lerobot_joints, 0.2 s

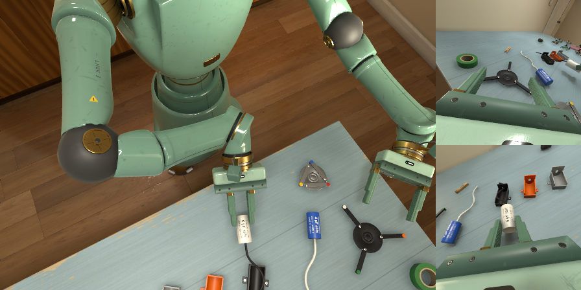R joints 104 31 -121 114 67 -115 -16, 574 -216 60, 73 -41 -55, -48 -87 1, 29. L joints 67 5 -17 33 109 -65 113, 753 70 64, 49 -84 -25, -86 -50 0, 90. Torso joints 242. Camera 614 -327 725, -30 24 -92, 59 80 1
{"right_j1.pos": 103.5, "right_j2.pos": 31.0, "right_j3.pos": -120.6, "right_j4.pos": 114.5, "right_j5.pos": 66.7, "right_j6.pos": -114.9, "right_j7.pos": -15.9, "right_grip.pos": 26, "left_j1.pos": 66.7, "left_j2.pos": 5.0, "left_j3.pos": -16.9, "left_j4.pos": 33.3, "left_j5.pos": 109.0, "left_j6.pos": -64.5, "left_j7.pos": 113.3, "left_grip.pos": 82, "t1.pos": 242.5}

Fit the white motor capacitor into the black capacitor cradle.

{"right_j1.pos": 105.4, "right_j2.pos": 39.1, "right_j3.pos": -122.1, "right_j4.pos": 118.3, "right_j5.pos": 57.4, "right_j6.pos": -103.8, "right_j7.pos": -26.2, "right_grip.pos": 17, "left_j1.pos": 66.7, "left_j2.pos": 5.0, "left_j3.pos": -16.8, "left_j4.pos": 33.2, "left_j5.pos": 109.0, "left_j6.pos": -64.5, "left_j7.pos": 113.2, "left_grip.pos": 82, "t1.pos": 242.5}
